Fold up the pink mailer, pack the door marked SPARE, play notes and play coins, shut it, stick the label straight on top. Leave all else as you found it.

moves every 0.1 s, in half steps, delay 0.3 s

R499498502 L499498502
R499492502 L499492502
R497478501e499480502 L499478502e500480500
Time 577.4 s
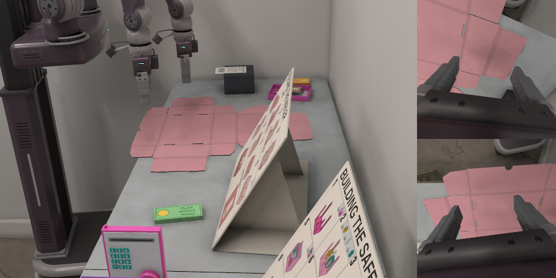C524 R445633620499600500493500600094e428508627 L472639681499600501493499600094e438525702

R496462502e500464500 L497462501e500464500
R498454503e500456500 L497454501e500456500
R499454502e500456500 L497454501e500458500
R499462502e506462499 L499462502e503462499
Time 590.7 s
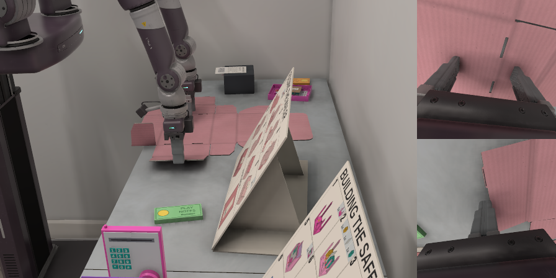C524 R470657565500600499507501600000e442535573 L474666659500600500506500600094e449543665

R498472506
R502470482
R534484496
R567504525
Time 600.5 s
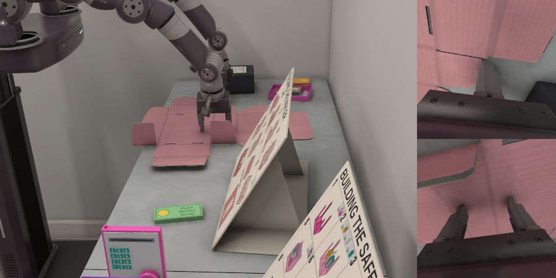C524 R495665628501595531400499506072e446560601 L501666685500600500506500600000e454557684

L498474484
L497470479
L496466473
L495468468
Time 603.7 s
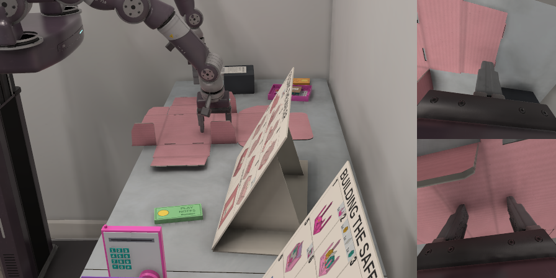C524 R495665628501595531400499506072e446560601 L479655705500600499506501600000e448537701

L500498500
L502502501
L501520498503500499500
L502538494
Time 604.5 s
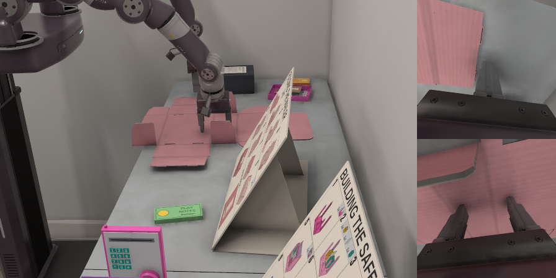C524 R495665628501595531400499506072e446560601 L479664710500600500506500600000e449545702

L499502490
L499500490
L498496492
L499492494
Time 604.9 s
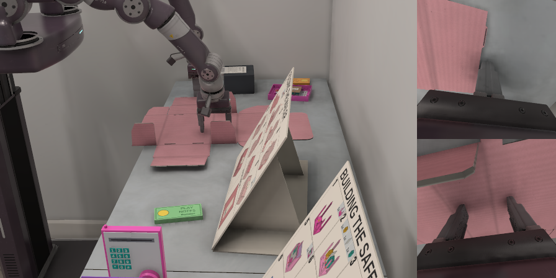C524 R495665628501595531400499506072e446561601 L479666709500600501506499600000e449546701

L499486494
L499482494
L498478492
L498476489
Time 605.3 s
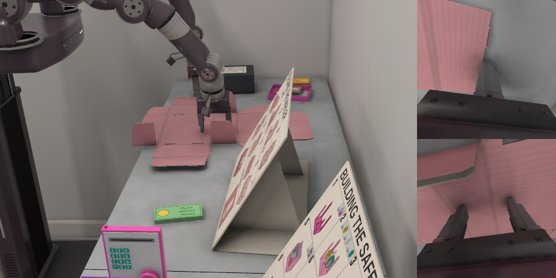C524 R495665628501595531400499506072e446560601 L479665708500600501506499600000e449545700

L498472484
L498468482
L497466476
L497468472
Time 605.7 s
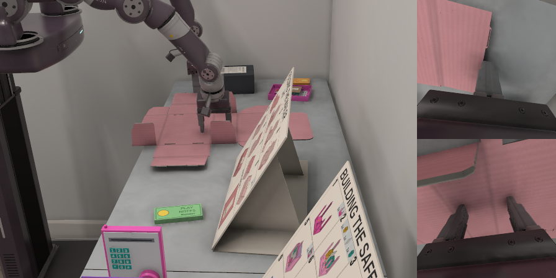C524 R495665628501595531400499506072e446560601 L479661707501600501506499600000e449540699

L498470467
L496474469
L499472494
L493470517
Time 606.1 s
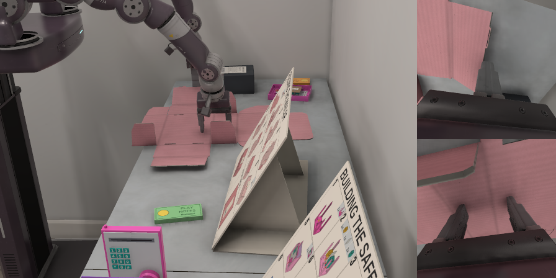C524 R495665628501595531400499506072e446561601 L479654703501600501506499600000e448533696

L460484507
L421504479
L403516462
L405522459
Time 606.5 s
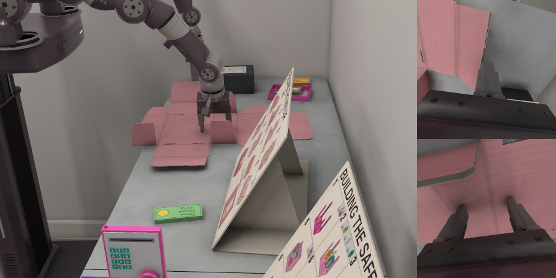C524 R495665628501595531400499506072e446560601 L478648703501600501506499600000e446527696

L419540456
L435554453
L463538469
L485512490
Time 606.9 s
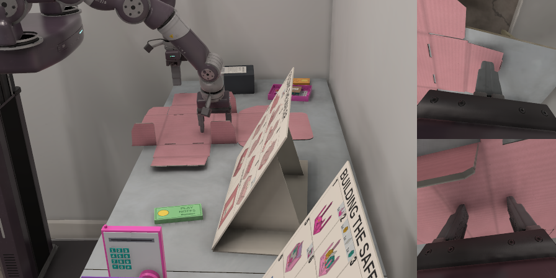C524 R495665628501595531400499506072e446561601 L458652695501600501506499600000e443527692

L496500499
hold
hold
hold
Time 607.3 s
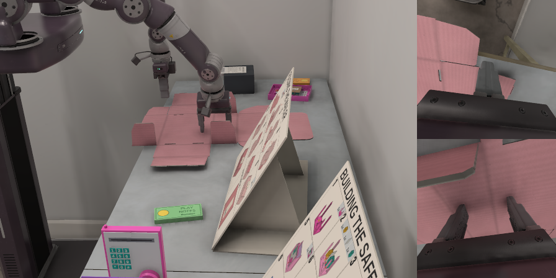C524 R495665628501595531400499506072e446561601 L451658690500600500506500600000e442532689

hold
L501522498500500500500
L502544494499500502500
L498540492
L498522492498500499500
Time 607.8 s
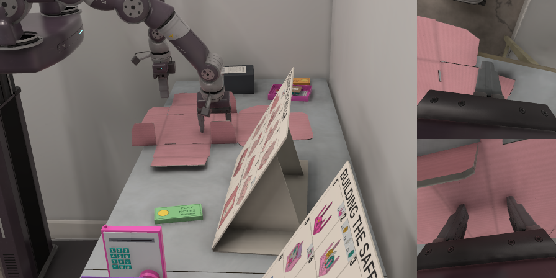C524 R495665628501595531400499506072e446561601 L451660690500600500506500600000e443534689

L498510492
L499502490
L498502489
L498502489
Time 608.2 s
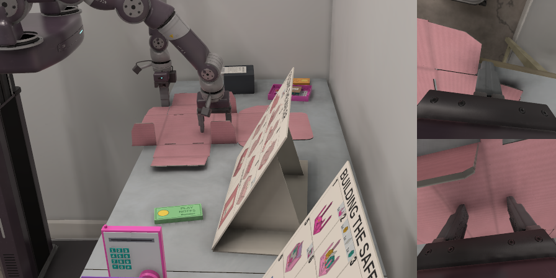C524 R495665628501595531400499506072e446561601 L451666688500600500506500600000e445539688

L497498493
L496492495
L496486495
L497482493
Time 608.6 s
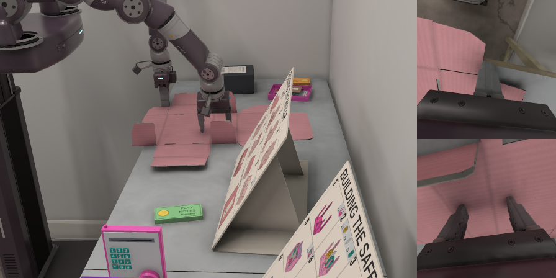C524 R495665628501595531400499506072e446561601 L451666687500600500506501600000e445539686

L498476492
L498472489
L497470483
L498468477
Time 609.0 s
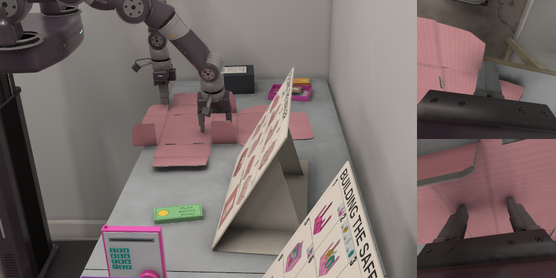C524 R495665628501595531400500506072e446561601 L451662686500600499506501600000e445535686

L497468472
L496472469
L497480465
L498488460
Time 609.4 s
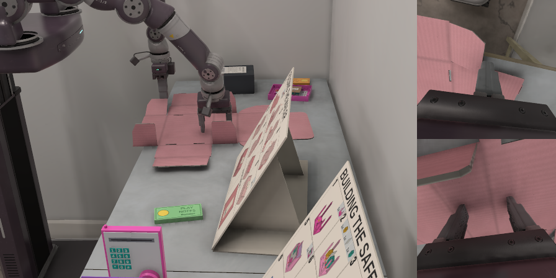C524 R495665628501595531400500505071e446561601 L451655683499600500506500600000e444528682

L495500453
L492506454
L491508451
L494510448
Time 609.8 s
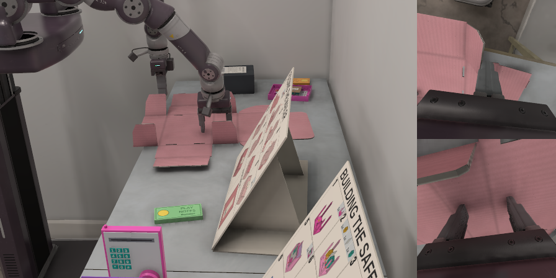C524 R495665627501595531400499506071e446561601 L451652675500600500506500600000e443525675

L493520445
L493532445
L494548455
L494556470
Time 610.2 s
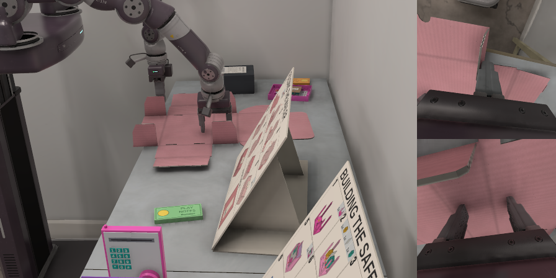C524 R495665627501595531400500506071e446561601 L450655663500600500506500600000e443528665

L494536487
L497506498
L498466503
L500430507500502500510
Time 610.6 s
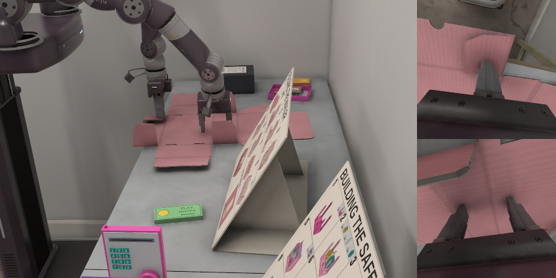C524 R495665627501595531400500506071e446561601 L450664656500600500506500600000e444537658

L503416514500510500508
R494508501 L504422519500520500511
R494496501 L501444520499540502500
R491482506500502500508 L496468517499560502517
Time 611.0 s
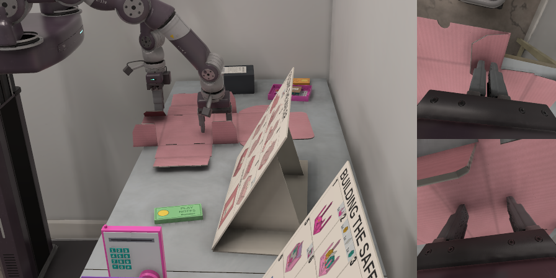C524 R495665627501595531400500506071e446561601 L450652657500600500509500600006e442525660

R470478528501500498500 L493484514501570503500
R440486551501500498512 L491488513502570501515
R428494563 L490492512501570498500
R428498563500500500506 L492494512501570498516
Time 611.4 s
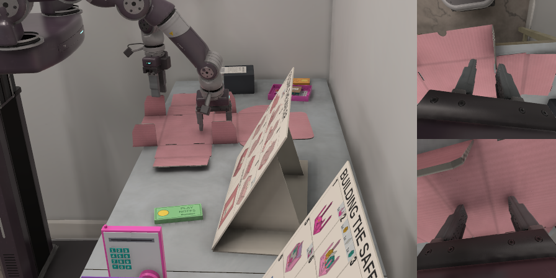C524 R492662630502595531400500506079e445555603 L450644661499600499547501588037e442517663

R435504555 L492494512500570500500
R447510544 L493496510500568500516
R469514525 L493498510500568500500
R489514509 L491502511503566499510
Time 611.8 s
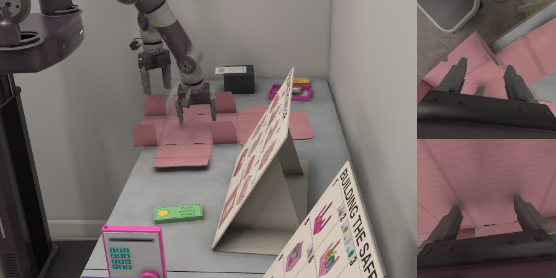C524 R477662643503595531400501507094e440549612 L448643663499600499585501552068e441516666

R497512501502498501500 L486520517503558499500
R498510499 L484534521501546498500
R498512499 L488526514500526500500
R498514499
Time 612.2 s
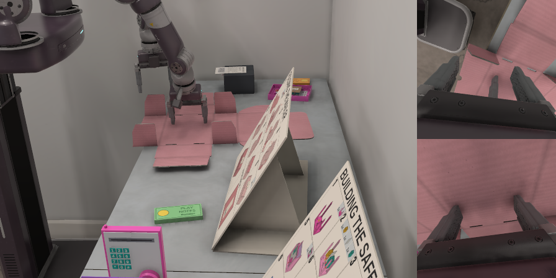C524 R474665646502595532400500506094e439550615 L447644666499600500600501506094e439518668

hold
hold
hold
hold
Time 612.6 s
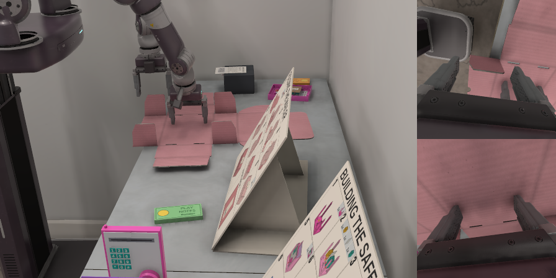C524 R474665646501595532400499506094e439551615 L445648668499600500600501494094e438521669

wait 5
L499528494500498500500
L499556487501496498500
L502556489
L505540492
L509520497
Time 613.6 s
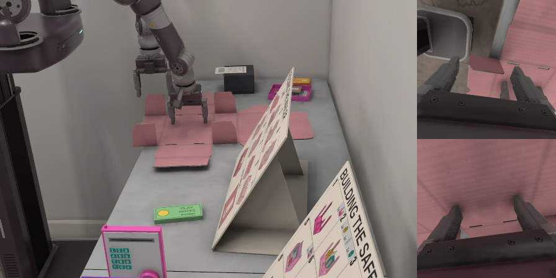C524 R474665646501595532400499506094e439551615 L445652667499600500600501495094e437527668

L511506498
L510496499
L510494499
L510488499
